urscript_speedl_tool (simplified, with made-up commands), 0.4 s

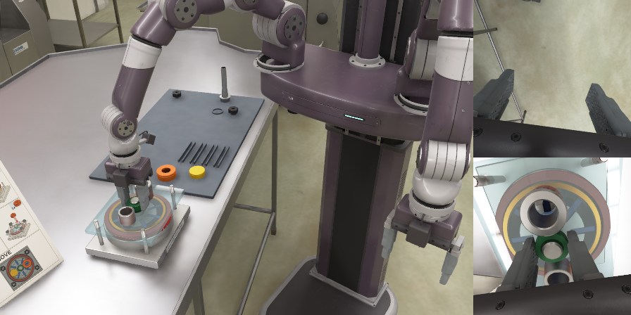R -270 721 878, 0 100 0, 96 0 -27, 39. L 299 637 588, 0 100 0, 79 0 -61, 94. Base. Camera 1630, -2 56 83, 100 3 0

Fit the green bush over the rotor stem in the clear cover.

right: speedl(in_tool([0.000, 0.000, 0.010, 0.00, 0.00, 0.09]), a=5)
right: rq_move(175)
left: speedl(in_tool([0.000, 0.000, 0.000, 0.00, 0.00, 0.00]), a=5)
left: rq_move(0)
set_base([0.000, 0.000, 0.000])
